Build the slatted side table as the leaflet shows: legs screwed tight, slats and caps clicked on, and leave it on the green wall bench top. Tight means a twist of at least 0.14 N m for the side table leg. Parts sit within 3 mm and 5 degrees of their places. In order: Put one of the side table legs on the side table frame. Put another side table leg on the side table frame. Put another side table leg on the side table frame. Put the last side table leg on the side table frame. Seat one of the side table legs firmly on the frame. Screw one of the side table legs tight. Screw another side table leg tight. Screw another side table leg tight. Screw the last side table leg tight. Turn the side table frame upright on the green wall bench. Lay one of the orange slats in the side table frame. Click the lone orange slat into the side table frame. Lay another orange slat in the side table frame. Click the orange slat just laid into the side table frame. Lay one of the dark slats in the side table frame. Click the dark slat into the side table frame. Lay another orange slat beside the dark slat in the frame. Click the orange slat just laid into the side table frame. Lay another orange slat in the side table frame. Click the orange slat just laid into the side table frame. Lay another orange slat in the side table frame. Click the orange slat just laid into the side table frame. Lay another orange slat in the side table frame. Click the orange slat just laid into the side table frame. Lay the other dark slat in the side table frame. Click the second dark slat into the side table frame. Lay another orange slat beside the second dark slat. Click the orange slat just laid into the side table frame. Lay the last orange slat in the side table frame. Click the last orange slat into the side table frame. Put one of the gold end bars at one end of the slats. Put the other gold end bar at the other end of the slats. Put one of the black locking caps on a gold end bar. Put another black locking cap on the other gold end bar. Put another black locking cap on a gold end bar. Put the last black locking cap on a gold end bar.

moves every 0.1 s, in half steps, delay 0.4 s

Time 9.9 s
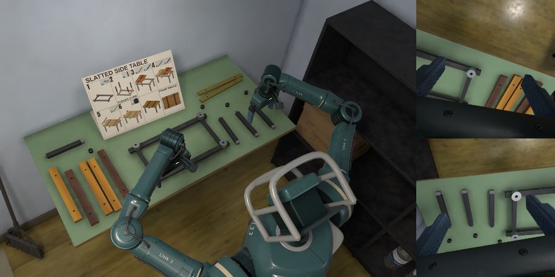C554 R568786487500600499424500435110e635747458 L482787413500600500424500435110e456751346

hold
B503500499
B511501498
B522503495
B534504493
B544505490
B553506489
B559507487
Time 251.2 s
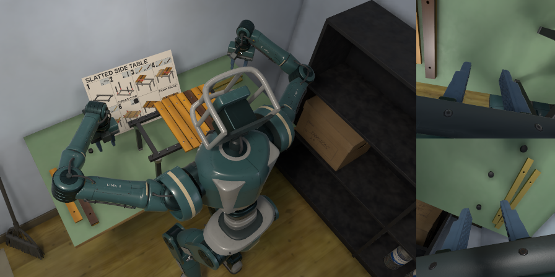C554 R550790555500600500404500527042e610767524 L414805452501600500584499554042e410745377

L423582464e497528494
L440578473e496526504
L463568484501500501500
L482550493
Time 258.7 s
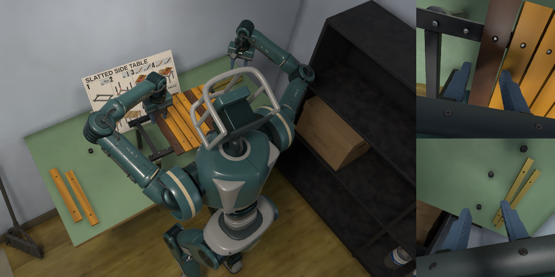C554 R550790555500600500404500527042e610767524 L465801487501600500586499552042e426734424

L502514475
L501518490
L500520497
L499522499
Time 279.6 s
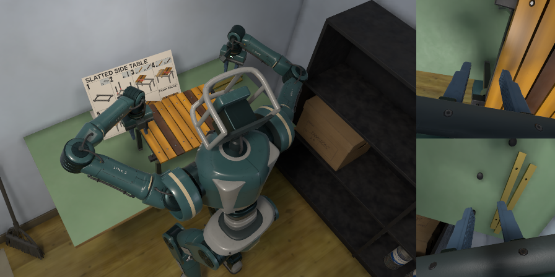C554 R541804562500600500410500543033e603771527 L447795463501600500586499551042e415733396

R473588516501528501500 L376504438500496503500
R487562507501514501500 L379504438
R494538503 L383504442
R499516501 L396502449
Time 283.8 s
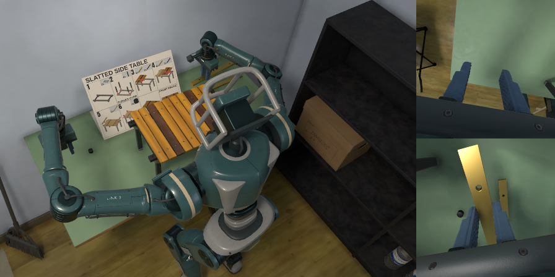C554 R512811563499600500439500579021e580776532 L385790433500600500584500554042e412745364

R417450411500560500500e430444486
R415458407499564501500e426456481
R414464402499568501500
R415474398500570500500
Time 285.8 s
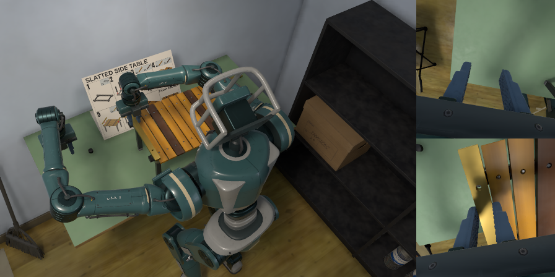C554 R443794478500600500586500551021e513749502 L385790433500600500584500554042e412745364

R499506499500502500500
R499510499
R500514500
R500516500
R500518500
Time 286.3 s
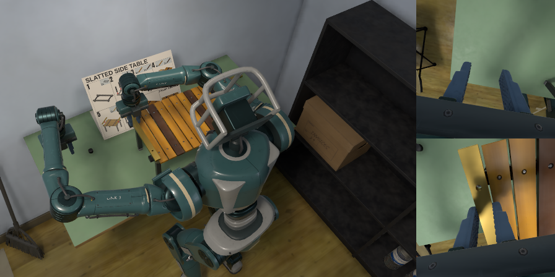C554 R443795477500600500586500551021e513749502 L385790433500600500584500554042e412745364

R500520500
R501518499
R500512500
hold
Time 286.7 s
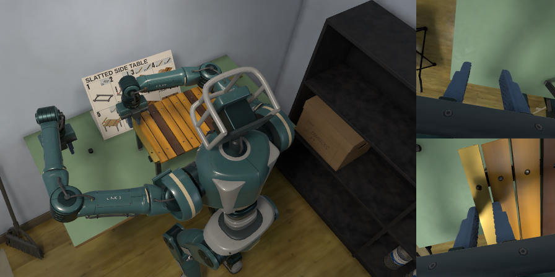C554 R442798477500600499586500550021e513751502 L385790433500600500584500554042e412745364

R500500500
hold
hold
R500500500500498500500
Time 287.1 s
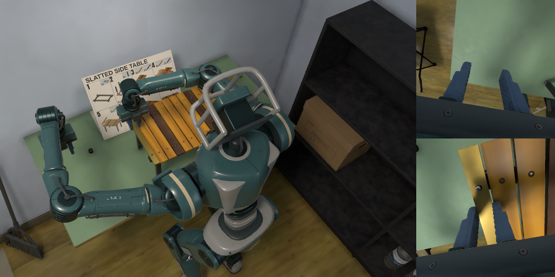C554 R442801477500600500586500550021e513753502 L385790433500600500584500554042e412745364

R500500500500498500512
hold
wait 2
R500490500
R500472500
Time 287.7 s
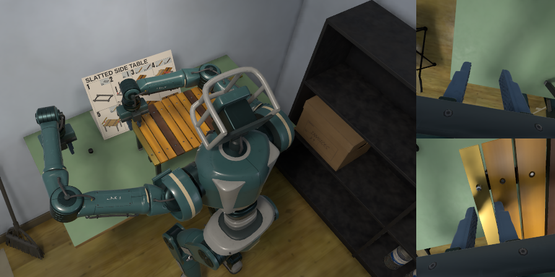C554 R442801477500600500586500551030e513753502 L385790433500600500584500554042e412745364

R504460507
R512462522
R528468549
R547472581
R561480601
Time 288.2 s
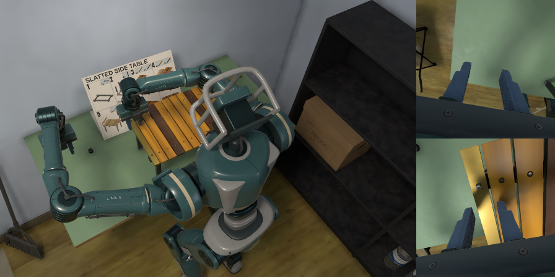C554 R442798477500600500586500551033e513751502 L385790433500600500584500554042e412745364

R568492608
R571502608501500499500
R574510608
R574518608
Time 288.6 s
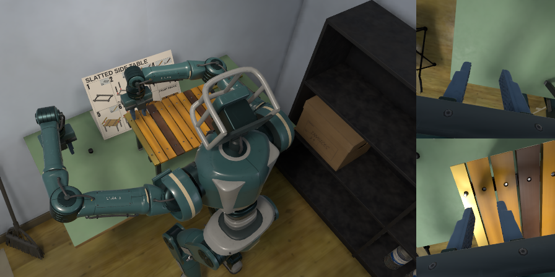C554 R448791487500600500586500551033e519748508 L385790433500600500584500554042e412745364

R575524606500498500500
R575528603500484500500
R577534602501462499500
R574538599500442497500
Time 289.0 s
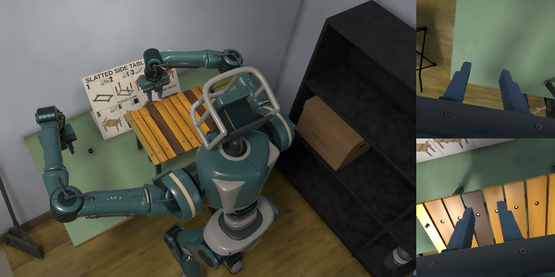C554 R463791509500600500586500551033e536749521 L385790433500600500584500554042e412745364

R574544599500430497500
R574548596500424500500
R575552592500420500500
R575554592501418499500
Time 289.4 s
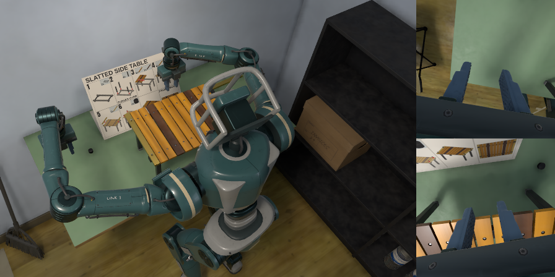C554 R479797531499600500579500562033e553754529 L385790433500600500584500554042e412745364

R574560591501418499500
R572566587500418500500
R572570584500420500500
R571574580501426499500
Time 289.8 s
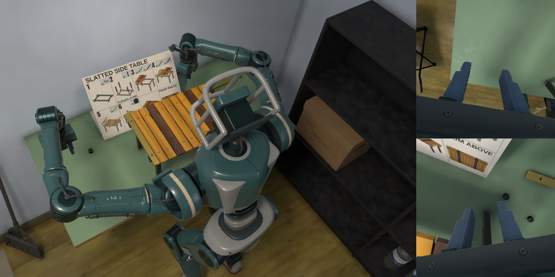C554 R494807551500600499537501593033e566760532 L385790433500600500584500554042e412745364

R565576574503434500500
R556576563501450501500
R542570546500472500500
R526556528501488499500
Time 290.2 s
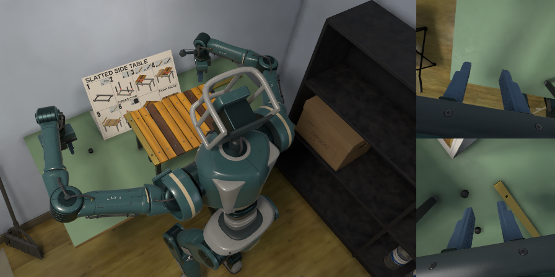C554 R510820570500600499479501598033e575766533 L385790433500600500584500554042e412745364

R510538513
R503522503
hold
hold
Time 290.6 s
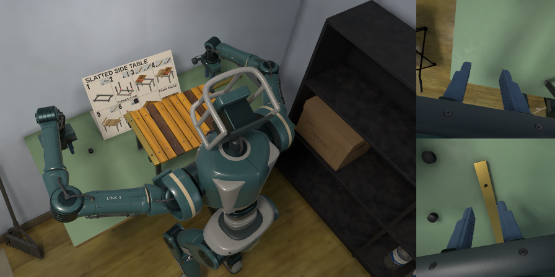C554 R522836583500600499447500585033e576772533 L385790433500600500584500554042e412745364

hold
hold
hold
R503514503
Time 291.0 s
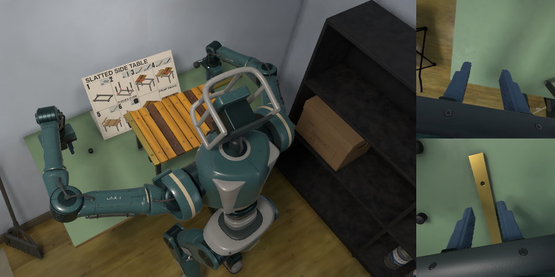C554 R523841584500600500445500584033e576775532 L385790433500600500584500554042e412745364

R506528506
R507538507
R507540507
R506538503
R501534501
R500524500
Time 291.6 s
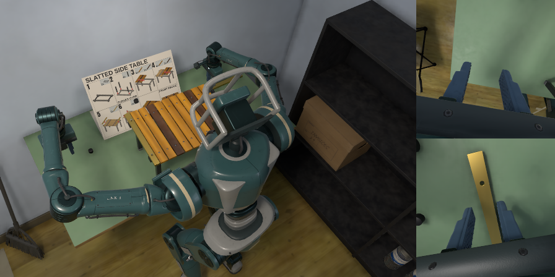C554 R524844585500600500445500584033e575776532 L385790433500600500584500554042e412745364

R501516501
R503510500
R500504500
hold
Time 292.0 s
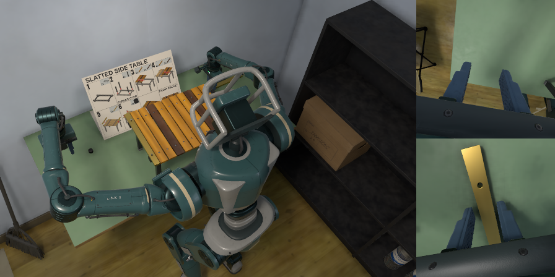C554 R525852586500600500445500584033e574780532 L385790433500600500584500554042e412745364

hold
R500500500499500501467
hold
hold
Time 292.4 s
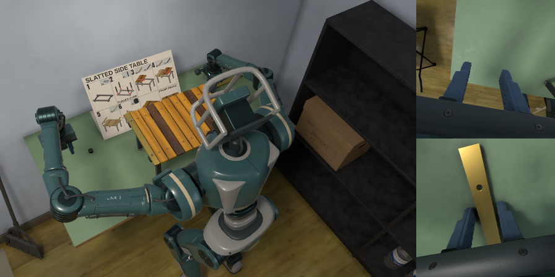C554 R525854586500600500445500584033e573781531 L385790433500600500584500554042e412745364

hold
hold
hold
R501486499
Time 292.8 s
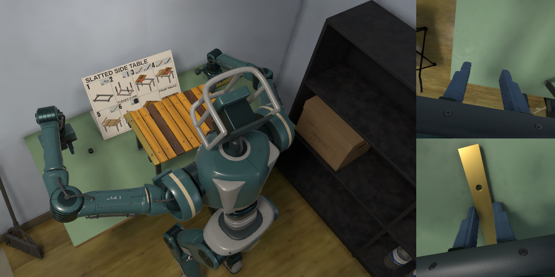C554 R525854586500600500445500584021e573781531 L385790433500600500584500554042e412745364

R500464497
R500434489e530460504
R500406472500502500500
R504388453500518500500
R502384441500544500500
R502388432499568499500
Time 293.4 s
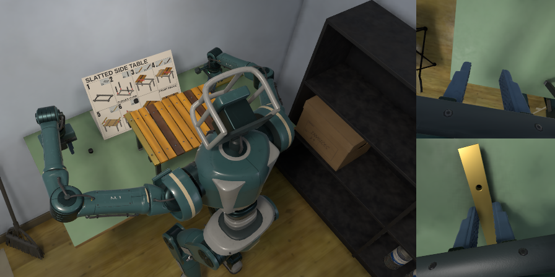C554 R525851585500600500445500584021e574779532 L385790433500600500584500554042e412745364

R500390425497584500500
R500396419499590501500
R501400412499596501500
R501406407497596500500
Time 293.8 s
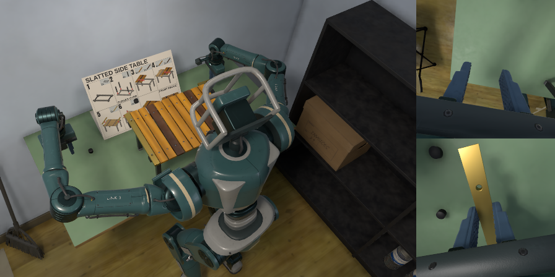C554 R525830577499600501458499591021e585769532 L385790433500600500584500554042e412745364

R500414400497594500500e518470493
R500426394499590499500e513466493
R498444393499580499500
R498468404497560500500
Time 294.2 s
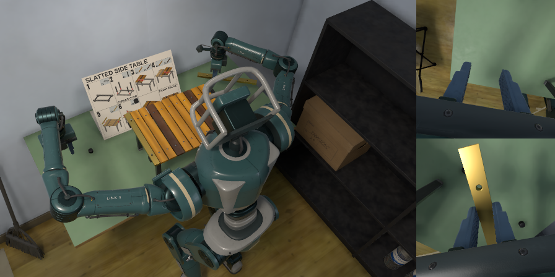C554 R525808560499600501520499598021e594762530 L385790433500600500584500554042e412745364

R497490419497542500500
R498506442497524500500
R498514470497510500500
R500514489
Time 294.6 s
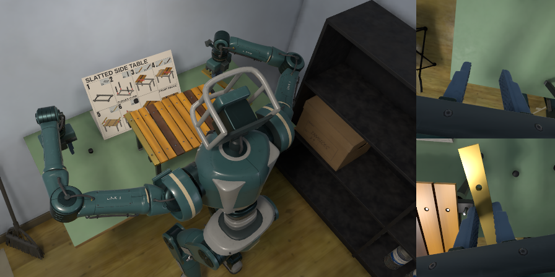C554 R525793539500600501573499568021e597756528 L385790433500600500584500554042e412746364

hold
R499502499500500500500
hold
hold
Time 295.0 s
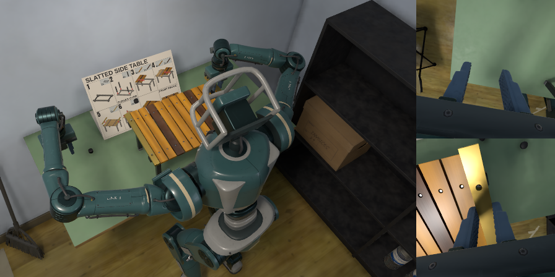C554 R525793527500600501586500552021e598755528 L385790433500600500584500554042e412746364

R501508499
R500514497
R500516497500502500500
R500516500
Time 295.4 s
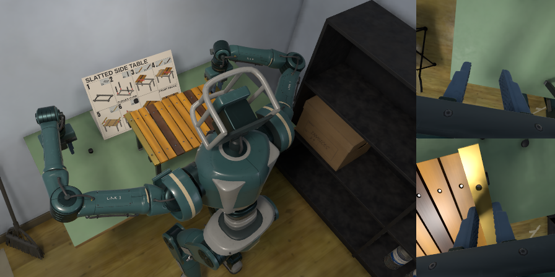C554 R525794527500600500586500551021e598756528 L385790433500600500584500554042e412745364

R500516500
R500518500
R500518500
R500516500
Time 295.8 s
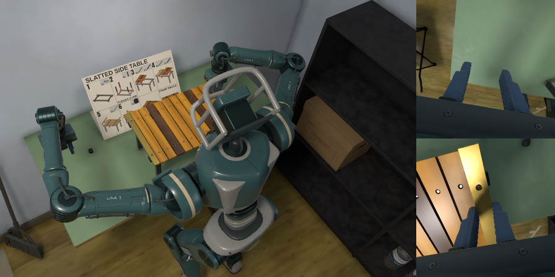C554 R525796526500600500586500551021e598756528 L385790433500600500584500554042e412746364

hold
R500504500
hold
hold
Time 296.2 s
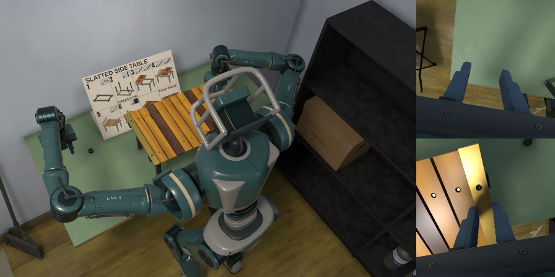C554 R525800526500600500586500551021e599758528 L385790433500600500584500554042e412746364

R500500500500500500512
hold
hold
hold
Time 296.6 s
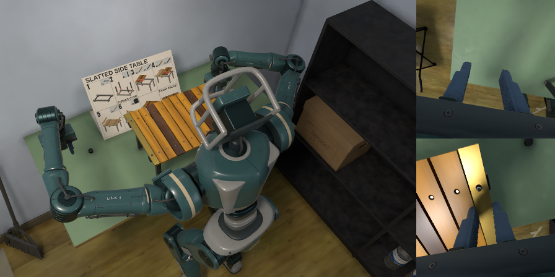C554 R525801526500600500586500551021e599758528 L385790433500600500584500554042e412746364

R500496500
R500482500
R501468501
R509464511
R519472527499500499500
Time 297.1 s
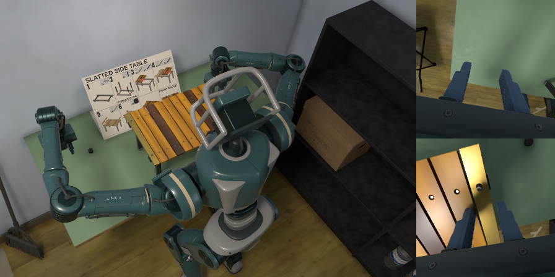C554 R525801526500600500586500551033e599758528 L385790433500600500584500554042e412746364

R540486556496500496500
R556504583494498494500
R568522597491498494500
R571538599490498493500e528510488
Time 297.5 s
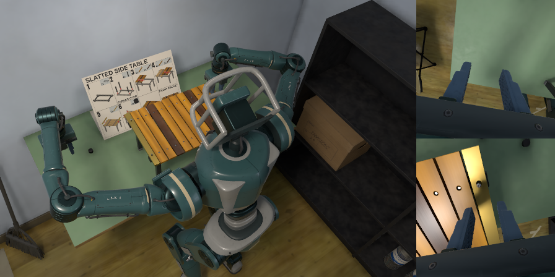C554 R525796527500600500586500551033e599757528 L385790433500600500584500554042e412746364

R571550596490498493500
R568556594491498492500
R566566589491496492500
R564572587490496493500
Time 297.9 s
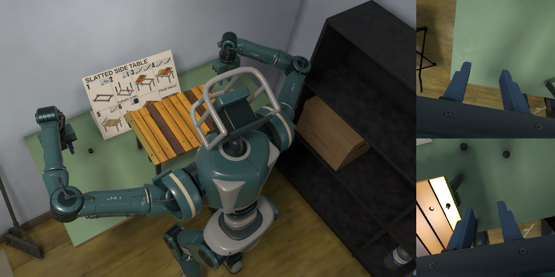C554 R536796542503600496586500552033e605759526 L385790433500600500584500554042e412746364

R561578581490498493500
R561586578491498492500
R556590568493498493500
R550592557494498494500
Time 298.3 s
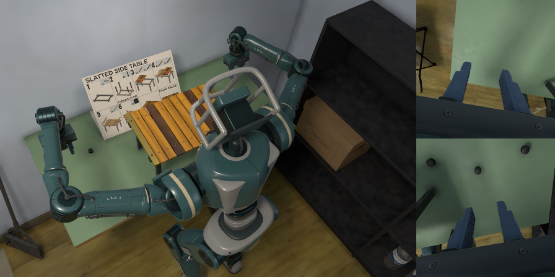C554 R551807561508599488585500553033e607761525 L385790433500600500584500554042e412745364

R539586538
R526574519500498497500
R514554508
R507534501
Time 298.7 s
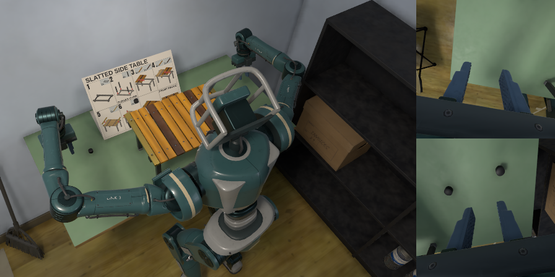C554 R563824577512597480584501554033e601766528 L385790433500600500584500554042e412745364

R501516499
R500506497
hold
hold
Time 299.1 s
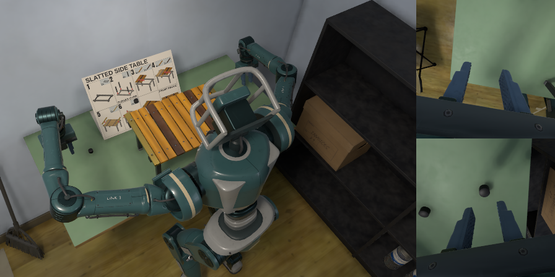C554 R569839582514596478584500555033e596772529 L385790433500600500584500554042e412745364

R501520496
R503540491
R505548489
R504544490
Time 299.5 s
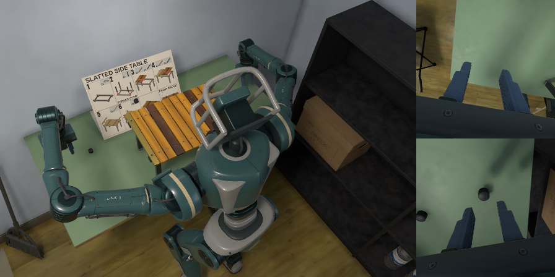C554 R570841582514597478584500555033e596773529 L385790433500600500584500554042e412745364

R504536493
R503526494
R501514496
hold
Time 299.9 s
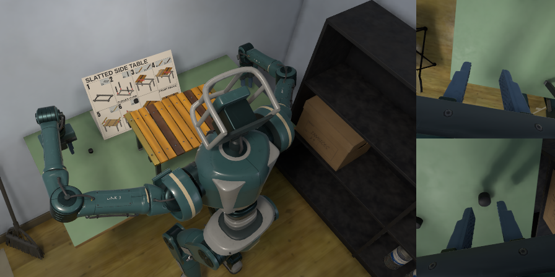C554 R570848581514597479584500555033e596775529 L385790433500600500584500554042e412745364

hold
hold
R500500500500500500467
hold
